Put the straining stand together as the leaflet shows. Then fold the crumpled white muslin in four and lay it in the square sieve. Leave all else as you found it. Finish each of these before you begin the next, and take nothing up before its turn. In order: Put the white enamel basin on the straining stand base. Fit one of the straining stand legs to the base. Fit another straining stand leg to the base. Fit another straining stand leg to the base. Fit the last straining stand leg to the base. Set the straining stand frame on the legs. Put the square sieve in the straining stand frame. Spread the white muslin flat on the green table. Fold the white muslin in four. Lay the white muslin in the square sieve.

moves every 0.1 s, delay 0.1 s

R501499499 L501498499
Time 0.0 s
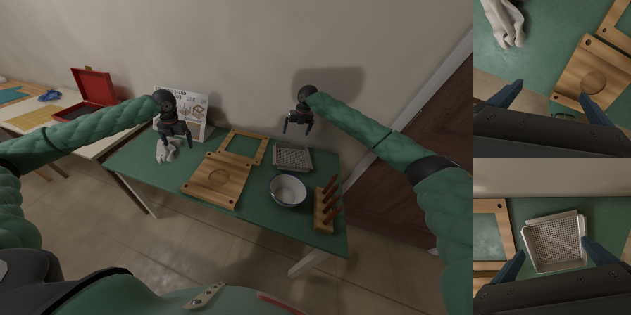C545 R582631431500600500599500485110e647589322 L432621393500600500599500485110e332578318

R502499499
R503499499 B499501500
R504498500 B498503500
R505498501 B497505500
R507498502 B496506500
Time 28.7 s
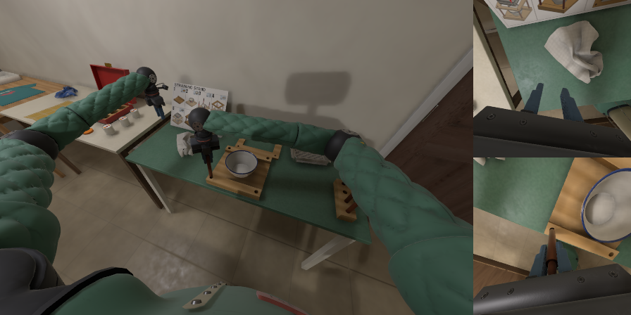C545 R468630375500600500597500526017e592586352 L392620455500600500572500431035e347575336

hold
R501498498
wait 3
R501502499
R501505499
R501508499
R501509499
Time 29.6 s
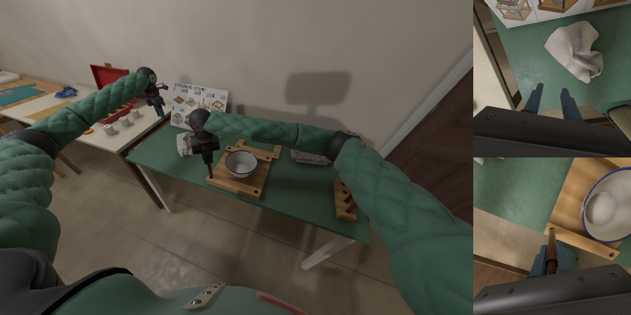C545 R468631375500600499597500526017e592587351 L392620455500600500572500431035e347575336

R501513499
R501515499e495506499
R501514498
R501511498
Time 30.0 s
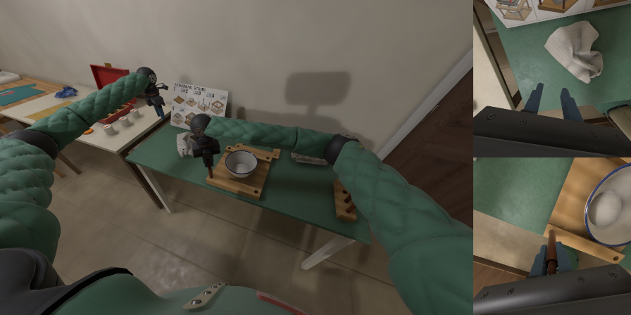C545 R468638375500600499597500526017e592590350 L392620455500600500572500431035e347575336

R501507499
hold
hold
hold
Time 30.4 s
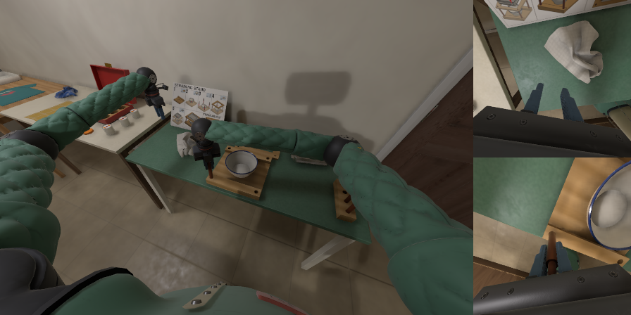C545 R468640376500600499597500526017e592591350 L392620455500600500572500431035e347575336

R501500499500500500528
hold
hold
hold
hold
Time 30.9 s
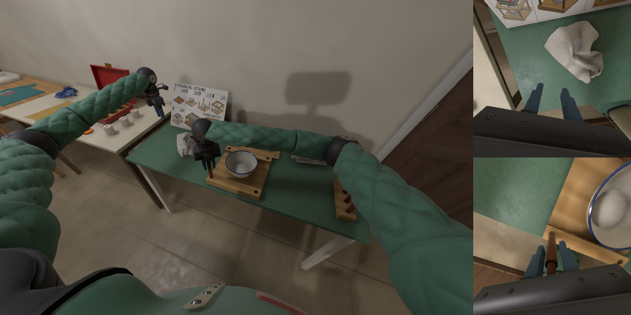C545 R468641376500600499597501526045e592591350 L392620455500600500572500431035e347575336

hold
R501493498
R501484498
R500469499
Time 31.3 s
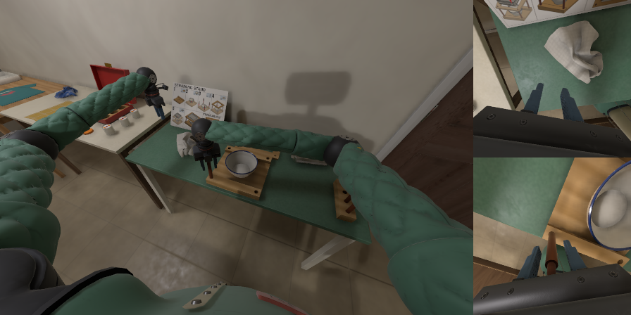C545 R469639375500600499597500526045e592590350 L392620455500600500572500431035e347575336

R500453499
R505442498
R514439496e507470506
R530453493e525461502
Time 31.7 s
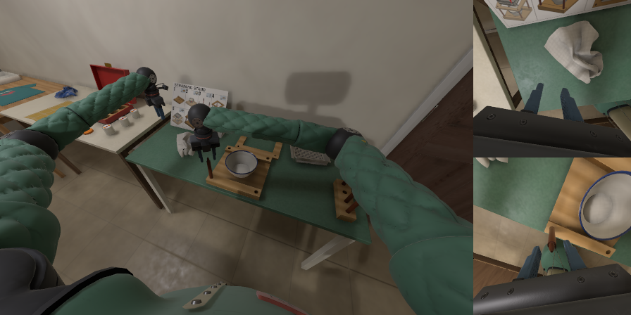C545 R470620375500600500597500526045e594580353 L392620454500600500572500431035e347575336

R549472488e544463494
R563490486e556482484
R567500485e559499477
R566503485
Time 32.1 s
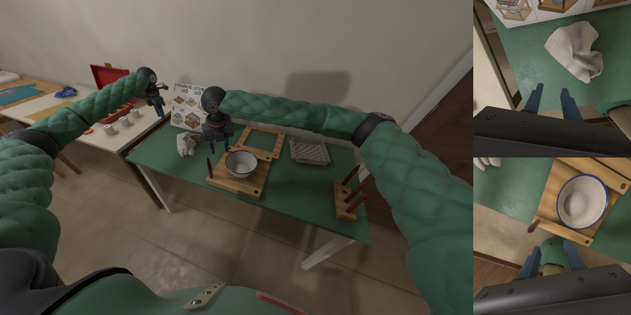C545 R490610371500600500597500526045e616570347 L392620455500600500572500431035e347575336

R566504484
R566504484
R565504485
R567504485e554499459
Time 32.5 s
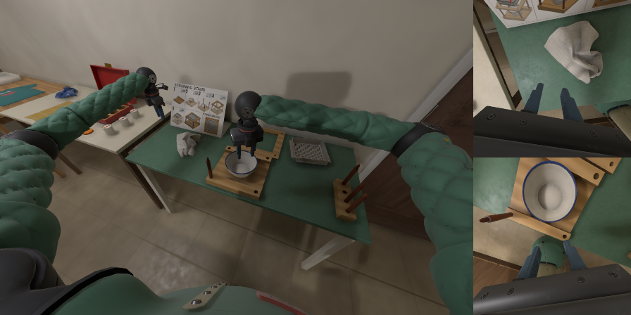C545 R516612365499600500597501526045e641571332 L392620455500600500572500431035e347575336

R565503484
R565503485
R565503485
R566503485
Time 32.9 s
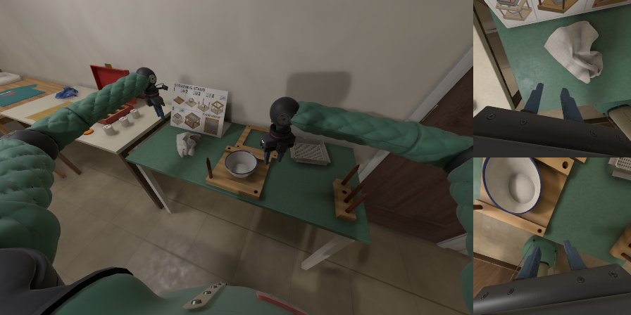C545 R539614360499600500597501526045e658570317 L391620455500600500572500431035e346576336

R564503485e541495446
R564503484e538492444
R565503485e535492442
R566503485e532491440
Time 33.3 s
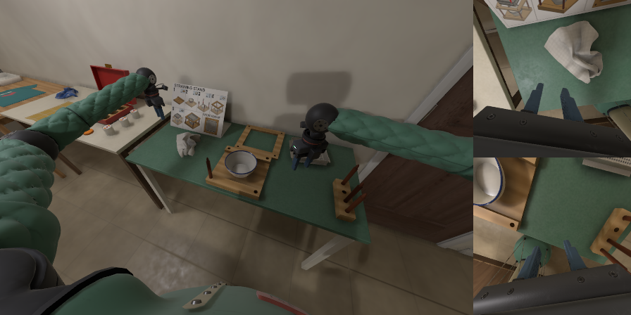C545 R569616353499600500597501526045e680567286 L391620455500600500572500431035e346576336

R566503485
R566503485
R565503485
R562503485
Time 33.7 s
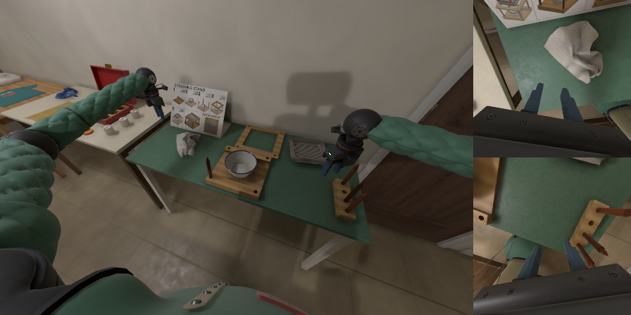C545 R596617348499600500597501526045e691562259 L391620455500600500572500431035e346576337

R560503486
R550502488
R536501491
R521500495
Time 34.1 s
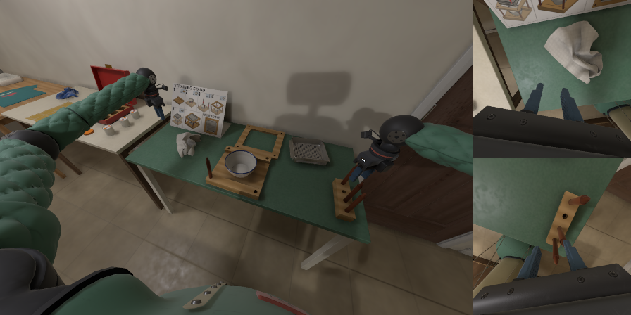C545 R617619343499600500597501526045e694559243 L391620456500600500572500431035e346576337

R509499497
hold
hold
hold
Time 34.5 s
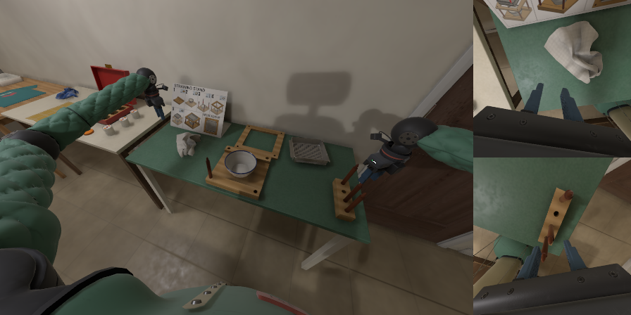C545 R623619342500600499597501526045e695558238 L391620456500600500572500431035e346576337

hold
R499499499
R498499500
hold
hold
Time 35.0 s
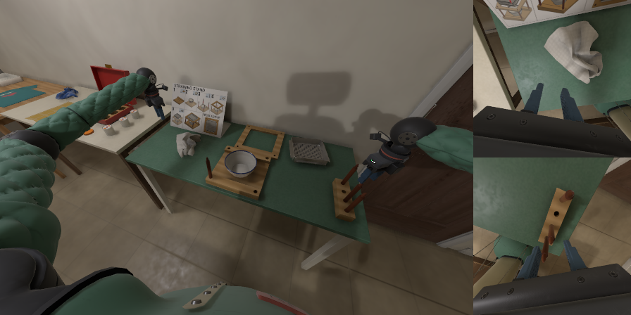C545 R622619342500600499597500526045e695558239 L391620456500600500572500431035e346576337

hold
R499505498501501500500
R499512498
R499523498
R500530499
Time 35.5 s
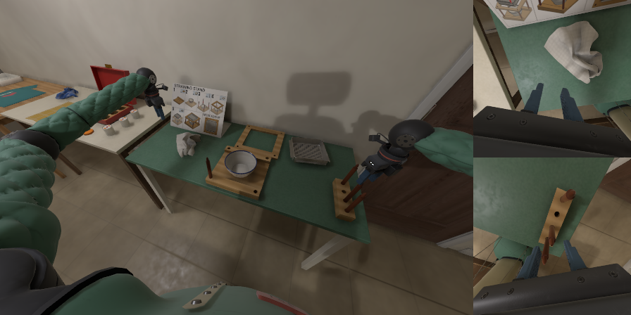C545 R622623342500600500597500525045e695559239 L391620456500600500572500431035e346576337

R500535500
R500533500
R500526499
R500517498
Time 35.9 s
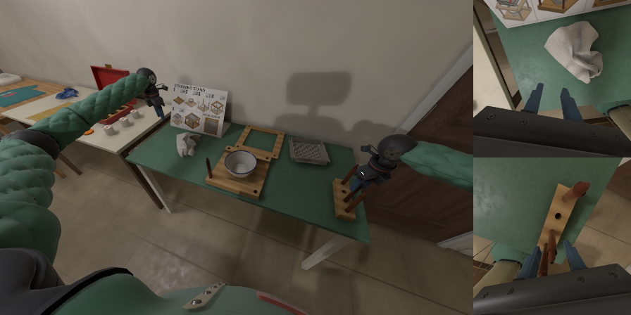C545 R622635342500600500597500525045e695562240 L391620456500600500572500431035e346576337

R500508498501500499500
hold
hold
R500498500500500500460
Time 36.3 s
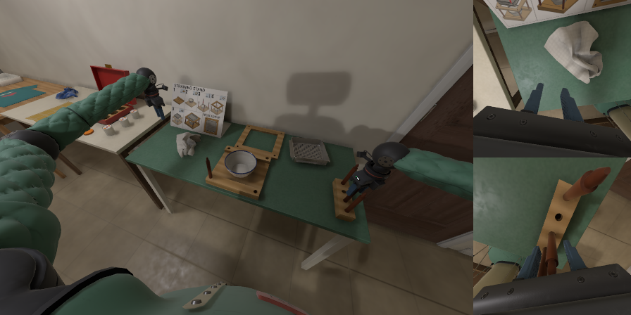C545 R622641342500600501597499525045e694564240 L391620456500600500572500431035e346576337

R500498500500500500460
R500498499500500500460
hold
R500499499500500500476
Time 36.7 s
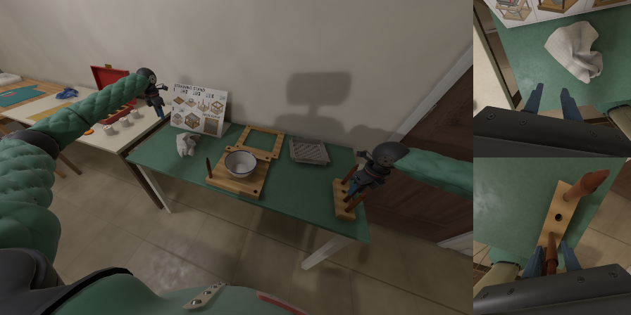C545 R622640342500600500597500525017e694564240 L391620456500600500572500431035e346576337

hold
hold
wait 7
R500491499
R500480500
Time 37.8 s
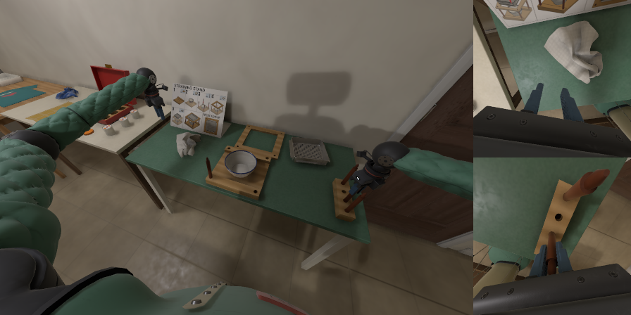C545 R622640342500600500597500525017e694564240 L391620456500600500572500431035e346576337

R497464501
R491455505
R475461516e495501535
R459477527e489509558
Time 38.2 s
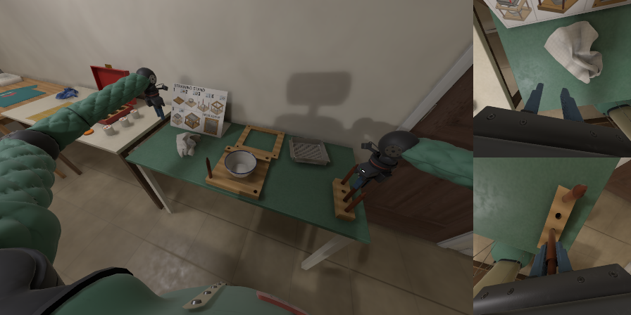C545 R620626344500600501597499525017e694562245 L391620456500600500572500431035e346576337

R448488534e484515570
R447493535e480516570
R447494534e476514569
R446494534e472513569
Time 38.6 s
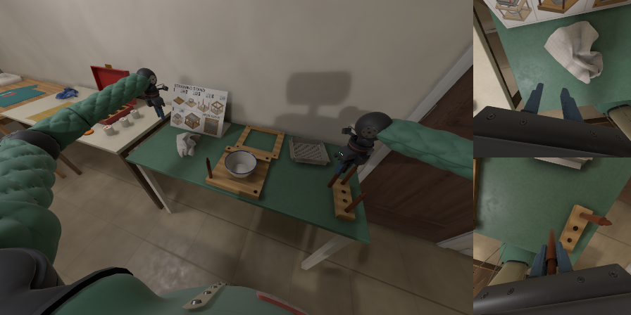C545 R602622356500600500597500525017e689566264 L391621456500600500572500431035e346576337

R446493534e468511568
R445493535
R447493534
R447494535
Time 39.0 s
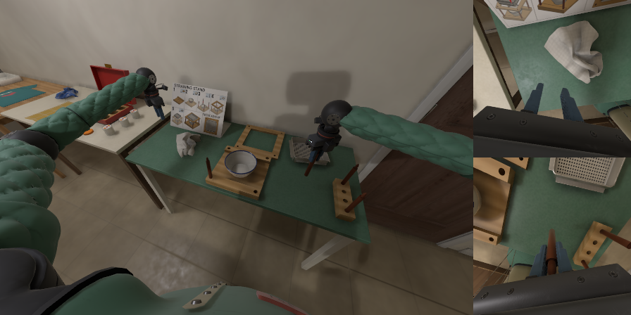C545 R579619371501600500597499525017e677569291 L391620455500600500572500431035e346576336

R448494534
R448494534e456503553
R448493534e454502550
R447493535e450501549
